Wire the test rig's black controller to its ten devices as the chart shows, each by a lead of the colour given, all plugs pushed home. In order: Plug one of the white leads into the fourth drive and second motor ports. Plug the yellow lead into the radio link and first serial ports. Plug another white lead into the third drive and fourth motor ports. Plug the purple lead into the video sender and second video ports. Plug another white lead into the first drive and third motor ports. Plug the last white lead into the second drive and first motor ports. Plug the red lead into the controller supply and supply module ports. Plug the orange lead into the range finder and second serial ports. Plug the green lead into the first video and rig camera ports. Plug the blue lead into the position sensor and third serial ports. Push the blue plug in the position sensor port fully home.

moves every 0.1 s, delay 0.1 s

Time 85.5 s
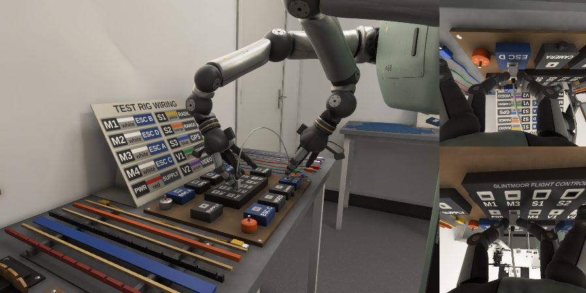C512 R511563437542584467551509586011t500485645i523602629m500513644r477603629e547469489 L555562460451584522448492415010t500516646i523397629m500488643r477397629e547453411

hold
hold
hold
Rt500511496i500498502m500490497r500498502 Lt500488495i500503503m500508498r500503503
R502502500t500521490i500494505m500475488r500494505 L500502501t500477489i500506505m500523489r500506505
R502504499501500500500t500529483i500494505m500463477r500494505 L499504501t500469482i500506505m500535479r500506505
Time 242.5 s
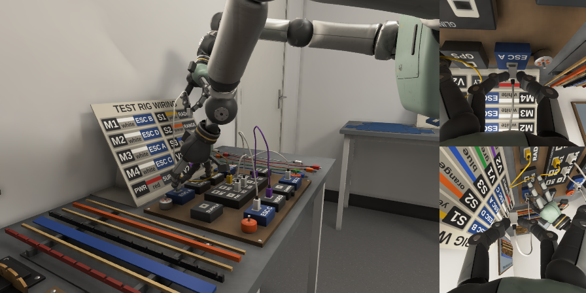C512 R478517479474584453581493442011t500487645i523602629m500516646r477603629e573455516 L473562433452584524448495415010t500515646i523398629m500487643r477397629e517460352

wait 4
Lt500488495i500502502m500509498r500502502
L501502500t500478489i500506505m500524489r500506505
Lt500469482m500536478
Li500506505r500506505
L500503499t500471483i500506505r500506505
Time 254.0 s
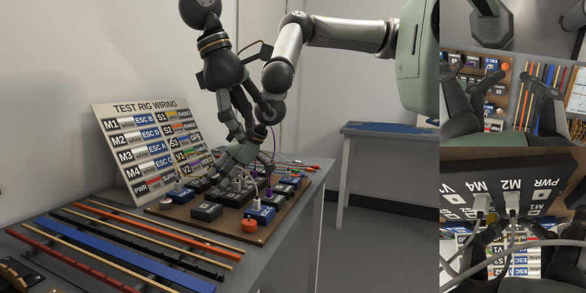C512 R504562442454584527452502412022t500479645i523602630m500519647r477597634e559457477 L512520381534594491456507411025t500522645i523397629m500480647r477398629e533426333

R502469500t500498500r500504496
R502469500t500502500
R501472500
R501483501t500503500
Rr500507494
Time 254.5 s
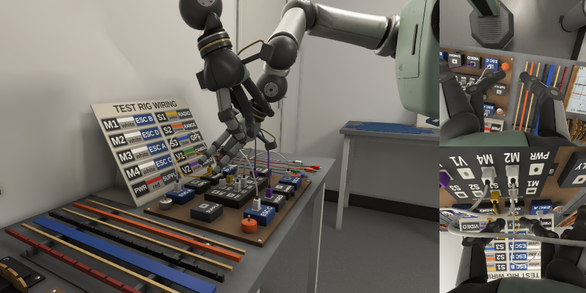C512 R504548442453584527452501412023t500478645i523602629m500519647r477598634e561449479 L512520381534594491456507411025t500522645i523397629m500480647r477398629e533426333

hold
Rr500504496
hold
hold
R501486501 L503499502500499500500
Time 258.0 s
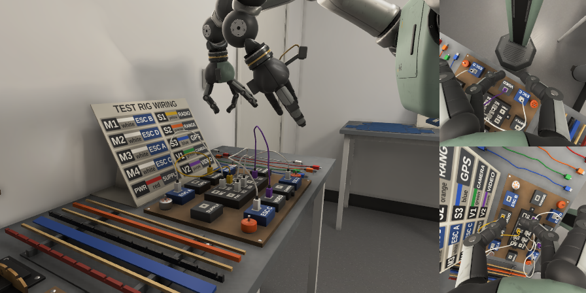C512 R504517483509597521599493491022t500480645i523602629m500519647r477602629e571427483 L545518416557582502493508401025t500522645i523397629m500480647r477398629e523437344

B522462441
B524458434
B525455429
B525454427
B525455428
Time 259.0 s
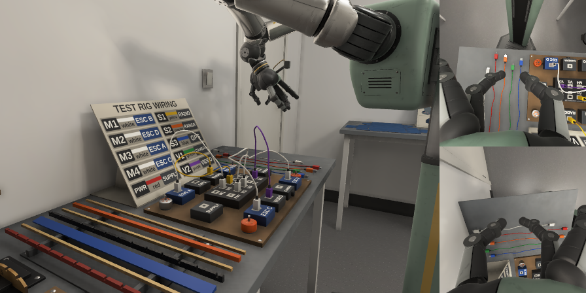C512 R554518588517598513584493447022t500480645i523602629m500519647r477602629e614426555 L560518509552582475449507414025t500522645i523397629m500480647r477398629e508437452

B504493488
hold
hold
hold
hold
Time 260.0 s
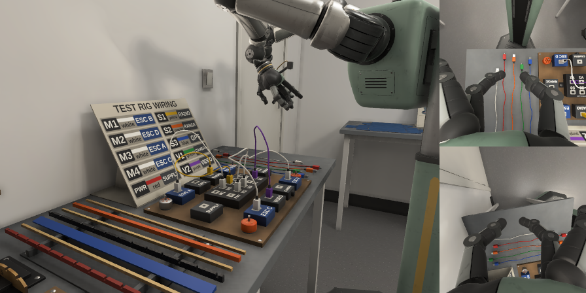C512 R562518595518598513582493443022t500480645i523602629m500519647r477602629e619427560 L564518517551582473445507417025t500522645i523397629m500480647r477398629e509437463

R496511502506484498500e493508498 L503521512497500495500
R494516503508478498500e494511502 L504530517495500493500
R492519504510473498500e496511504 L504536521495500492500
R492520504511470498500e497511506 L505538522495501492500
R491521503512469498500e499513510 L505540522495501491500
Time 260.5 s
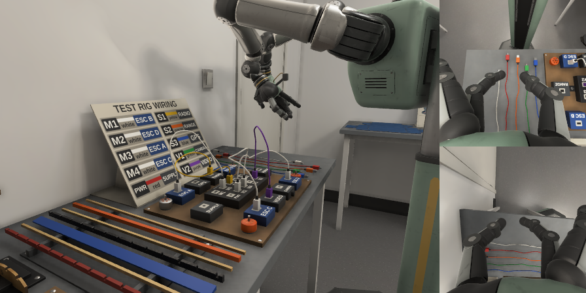C512 R558524597514595529595495470023t500479645i523602629m500520647r477602629e618429560 L565530523558575468446507416025t500522645i523397629m500480647r477398629e510445475

R491521504512469499500e502514514 L505540522494500491500
R490524505512469501500e505515517 L505541522494500491500
R488525506511469503500e510518523 L505541521495500492500
R487525507511468504500e515524530 L505538518496500493500
R487526508511468506500e520528534 L504534514497500495500
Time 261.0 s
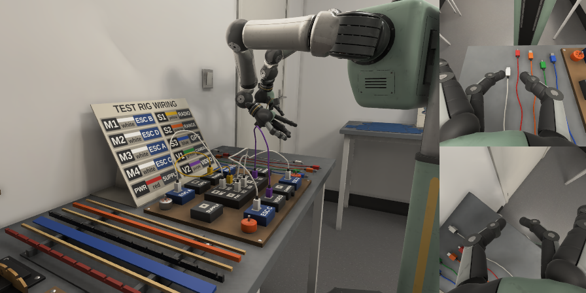C512 R551537600491585552596494527024t500479645i523602629m500520647r477602629e620436569 L568552535570559459446507416025t500522645i523397629m500480647r477398629e521462498

R485528509510469507500e524531535 L503530509498500496500
R483528509509470508500e528536535 L502523504
R482529510508471508500e533542535 L501517501
R483526510507476508500e529542528 L500508499
R486521510505481507500e523536520 L500502499
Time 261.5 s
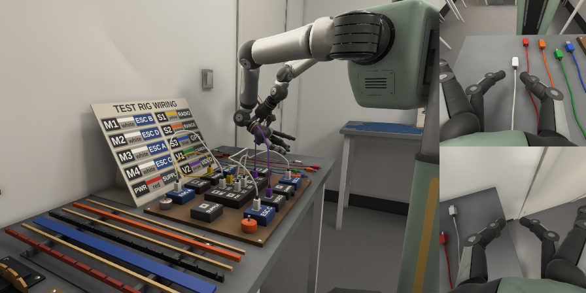C512 R541553605452573550567493574024t500479645i523603629m500520647r477602629e633454586 L569567540573553457446507416025t500522645i523397629m500480647r477398629e531474508

R492512506503489505500e514521510
Re504510504 L501499498
hold
R500499499499500500500
hold
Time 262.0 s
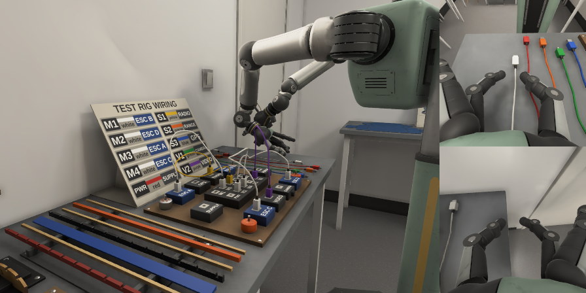C512 R537559608440566544553492584024t500479645i523603629m500520647r477602629e640463592 L569568540573553457446507416025t500522645i523397629m500480647r477398629e531475508

R501499500
hold
hold
hold
L510503493500499500500
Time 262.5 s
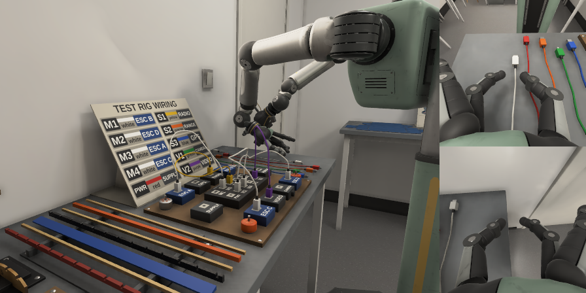C512 R537559608440567543553493584024t500479645i523603629m500520647r477602629e640463592 L569568540573553458446507416025t500522645i523397629m500480647r477398629e531475508

L519507487
L522508484499498500500
L521508485
L514509489500498500500
L507510495
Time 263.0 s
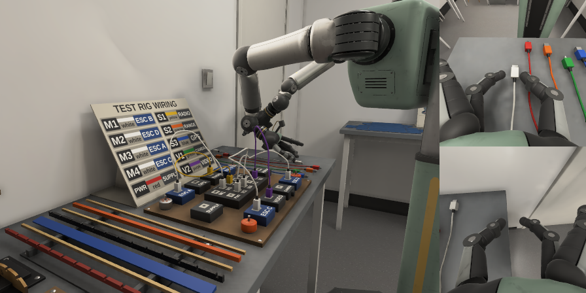C512 R537559608440567543553493584024t500479645i523603629m500520647r477602629e640463592 L578572534574553459448507415025t500522645i523397629m500480647r477398629e525479502

L503508498
L502505499
L501502499
Lr500501501
hold
hold
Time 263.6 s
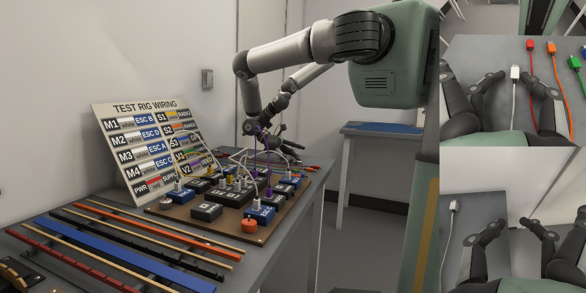C512 R537559608440567544553493584024t500479645i523603629m500520647r477602629e640463592 L579575533575553460449507414025t500522645i523397629m500480647r477398629e525483501

hold
Lt500481497m500513497
Lt500480496m500516494
Lt500484497m500516494
Lt500489497m500516493r498502502
Lr498502502
Lm501517493r497502502
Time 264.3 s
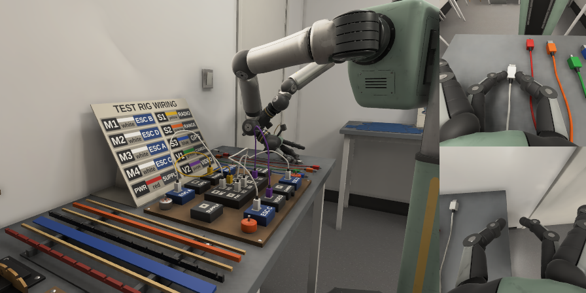C512 R537559608440567543553493584024t500479645i523603629m500520647r477602629e640463592 L579575533575553460449507414011t500512645i523397629m500484646r477398629e525483501

Lm502517493r497501501
hold
hold
L500496498
L499491497501500502500
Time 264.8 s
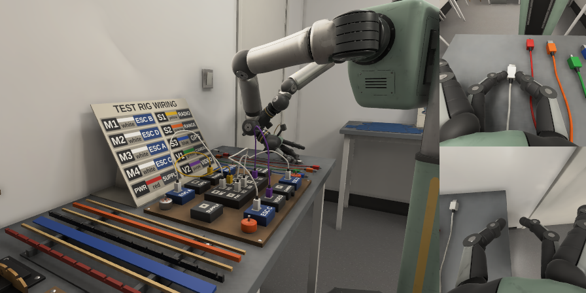C512 R537559608440567543553493584024t500479645i523603629m500520647r477602629e640463592 L579575533575553460449507414011t500512645i523397629m500484646r477398630e525483501

L496485494503500506500
R500499498 L492482489506500509500
R495499496501500501500 L489481485509499514500
R488500493 L487481482511499518500e475470465
R479502486501500502500 L487482483512499521500
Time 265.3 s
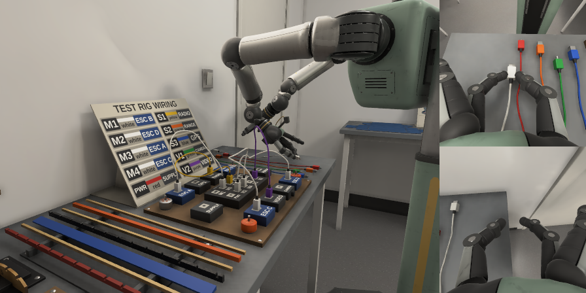C512 R536559608439566544553493584024t500479645i523603629m500520647r477602629e639463591 L574568528564569467448507415011t500512645i523397629m500484646r477399630e515475491

R471504480502500503500 L488484485513498522500
R466506473503499504500 L489488487514498523500
R465506467503499505500 L491492489513499522500
R470506460503500506500 L493496493513499522500e500481495
R477507457503500506500 L495500496513499522500
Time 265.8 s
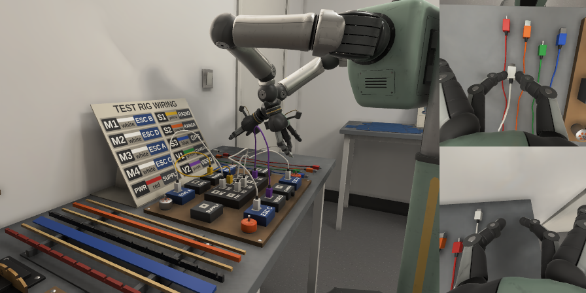C512 R518562594435560546553493585024t500479645i523603629m500520647r477602629e626470583 L567562522530595489448507415011t500512645i523397629m500484646r477399630e507460475

R485509459503500505500 L497502499513499522500
R492509465503500504500 L498504501513499521500
R496510474502499503500 L498505502511499518500
R499510484501499502500 L499505502508499514500
R501505493 L500503501505499508500
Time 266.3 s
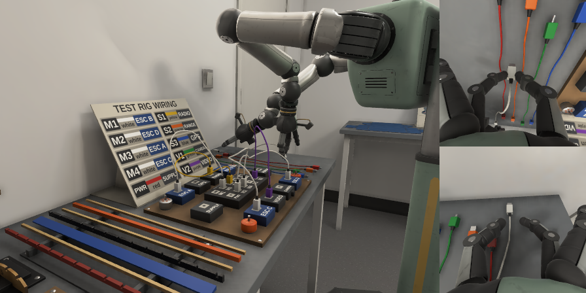C512 R511567576430553548553492585024t500479645i523603629m500520647r477602629e616479573 L563564523494599512447507415011t500512645i523397629m500484646r477399630e512455483

R501501497
L501499500500500501500
hold
hold
hold
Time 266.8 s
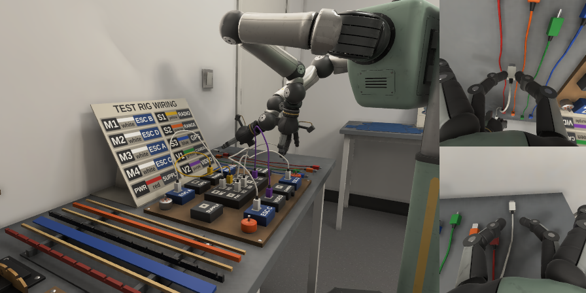C512 R511568575430553548553493585024t500479645i523603629m500520647r477602629e615480572 L563564523489598515447507415011t500513645i523397629m500484646r477399630e514456487

hold
hold
R493502506
R484506512
R480508515e494517489
R481507513e496521490
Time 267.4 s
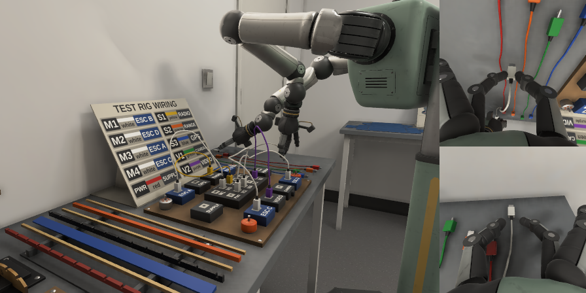C512 R505571579430553548553493585024t500479645i523603629m500520647r477602629e613484568 L563564523489598515447507415011t500513645i523397629m500484646r477399630e514456487

R488508509e497518491
R495509504
R499508501 L502499499
R501505500
R502502500
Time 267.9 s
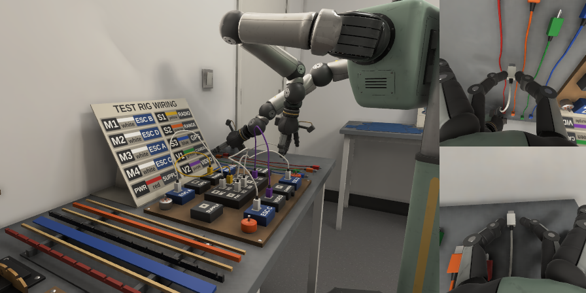C512 R501575582430553548553493585024t500479645i523603629m500520647r477602629e612489565 L563564523489598515447507415011t500513645i523397629m500484646r477399630e514456487

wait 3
Rt500499500
Rt500499499
hold
hold
Rt500508500m500492500r500499501
Rt500519496m500484494
Rm500484494
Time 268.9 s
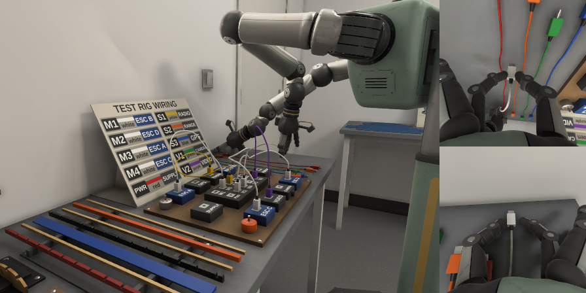C512 R501575582430553548553493585013t500484644i523603629m500514646r477602629e612490565 L563564523489598515447507415011t500513645i523397629m500484646r477399630e514456487

Rt500513497m500484493r499498502
Rm500484493r498498502
Rm501483493r498498502
Rm501483493r498499501
Rm502483493r498500500
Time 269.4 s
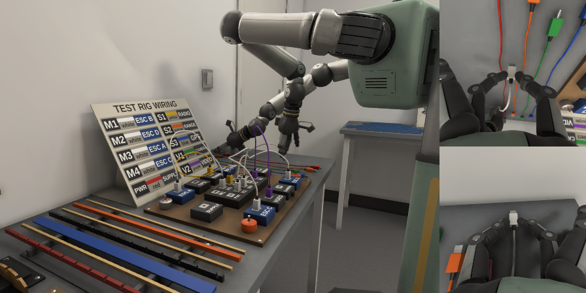C512 R501575582430553548553492585011t500487645i523603629m500515646r477602630e612489565 L563564523489598515447507415011t500513645i523397629m500484646r477399630e514456487

Rm503483493r498500500
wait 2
R502496501499500499500 L501498500
R503491501497500496500 L500496501
R505486503495501492500 L500495502
R507482505493501488500 L500494503
R509481507490502483500 L500492507501501501500e502492501
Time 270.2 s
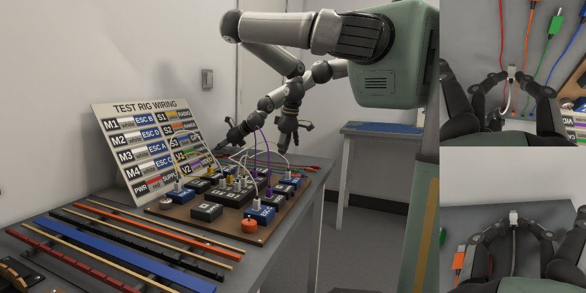C512 R502572583435561546553493585011t500487645i523603629m500515646r477602630e612486567 L563563524489598515447507415011t500513645i523397629m500484646r477399630e514455487

R510480510487503479500 L500491511501502502500
R515481511486505478500 L500491516501503502500
R522482512486508480500 L501490519501503502500
R531481512487513484500 L501489522501503502500
R539481513489517487500 L501489523501504503500
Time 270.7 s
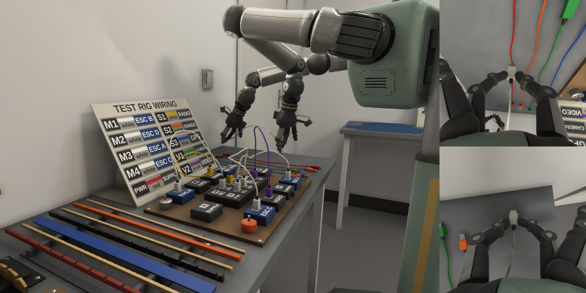C512 R513562589468590531561494579011t500487645i523603629m500515646r477602630e607476562 L562558533487598517443507418011t500513645i523397629m500484646r477399630e517450490

R545481515490521490500 L502489523502504503500
R549482516491523491500 L502489522502504503500
R551482518491524492500 L501488524501504503500
R550482518491525493500e512487516 L501487527502504503500e510491509
R550481521490526494500e513483516 L502484532503505503500e514489511
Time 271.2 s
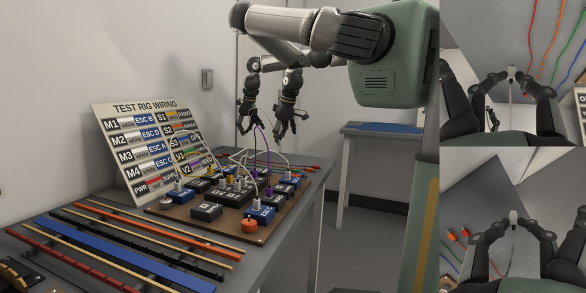C512 R535553597491597523585495552011t500487645i523603629m500515646r477602630e611470568 L562552545484597520437506422011t500513645i523397629m500484646r477399630e521447494

R549480523489527494500e514480515 L502481537503506504500
R548480525488527495500e516481515 L503479542503507504500
R547480526488528497500e517483515 L503477547504508505500
R546480528488529498500e521483516 L504476549504508505500
R545479530487529499500e522485515 L505475550504509505500
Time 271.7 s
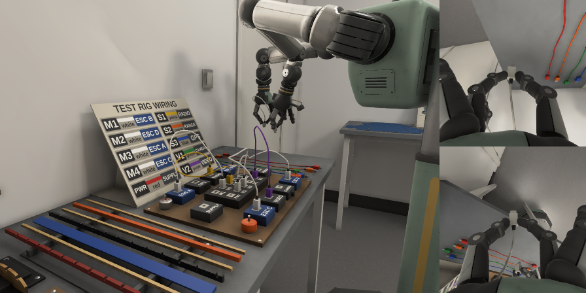C512 R560543609505600502600495505011t500487645i523603629m500515646r477602630e622459579 L563542567480594528427505431011t500513645i523397629m500484646r477399630e530441501

R543479532486529501500e520490513 L506476549505509505500
R541478534486530503500e519492512 L506475549505508505500
R538479534487530504500e520494512 L506475548505508504500
R536478536488531505500e521495512 L506475547506509504500
R534479536489531507500e524498512 L507476545506508504500
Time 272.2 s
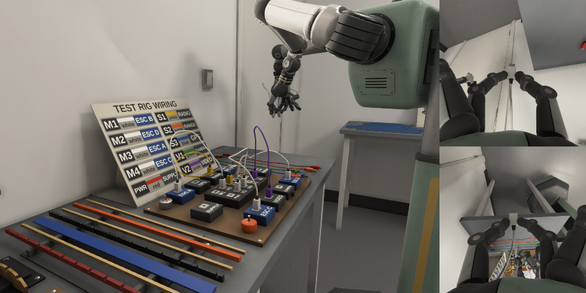C512 R582532627493597476587495452011t500487645i523603629m500515646r477602630e636452588 L567529595477589539417503444011t500513645i523397629m500484646r477399630e543437510

R531478538489531509500e529499514 L507476543505507504500
R529479538490530510500e532500514 L506479537505507503500
R525479536492529510500e532502512 L505484528504506503500
R519482530493525508500e525504510 L502491514
R515486524495520507500e516507506
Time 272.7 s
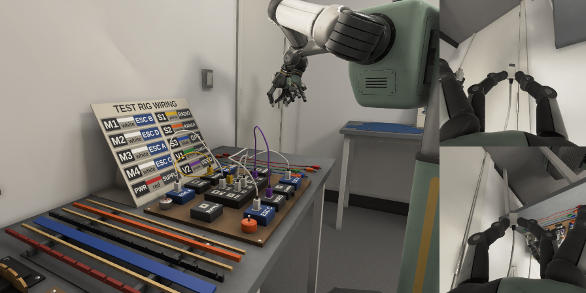C512 R597520649461588472549494413011t500487645i523603629m500515646r477602630e654450595 L570518615477585548411501455011t500513645i523397629m500484646r477399630e555436515

R507491512497511504500e505506503 L498499498
R502497502e498504500
Re496503500
hold
hold
